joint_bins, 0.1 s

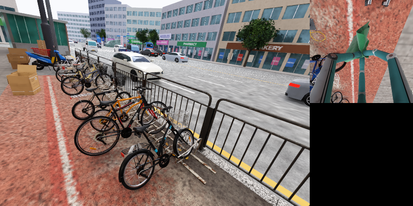R joints 132 57 -84 101 -68 115 167, 401 -250 1354, 22 0 -98, 45 89 10, 3, tips 0 -3 199, 8 6 199, -8 7 200. Torso joints 397. Base. Camera 2883 -563 1707, 69 -61 -39, -63 -77 9

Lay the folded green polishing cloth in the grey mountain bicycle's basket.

128 128 128 128 128 128 128 17 128 128 128 128 128 128 128 128 128 128 131 128 128
